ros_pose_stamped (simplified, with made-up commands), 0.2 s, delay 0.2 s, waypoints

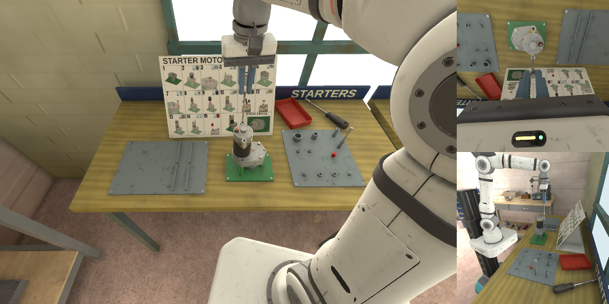R 436 227 301, 1 0 -100, -35 94 0, 9. Camera -3 167 605, 60 14 -79, 23 -97 0
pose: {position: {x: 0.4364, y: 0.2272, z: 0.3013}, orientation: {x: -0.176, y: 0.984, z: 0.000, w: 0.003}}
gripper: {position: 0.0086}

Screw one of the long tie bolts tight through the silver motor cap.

pose: {position: {x: 0.4364, y: 0.2272, z: 0.2613}, orientation: {x: -0.175, y: 0.985, z: -0.001, w: -0.001}}
gripper: {position: 0.0003}
